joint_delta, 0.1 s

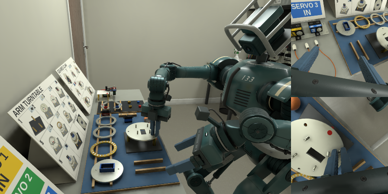R joints 91 5 -86 75 -90 94 -165, 482 41 79, 0 1 -100, -82 57 0, 8. L joints 76 85 -67 119 -90 49 4, 490 309 170, 66 -39 -64, -51 -86 -1, 91. Torso joints 286. Base. Camera 650 693 495, -17 -92 -36, -98 17 3

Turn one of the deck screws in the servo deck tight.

R500500500501500500615492 B500500500
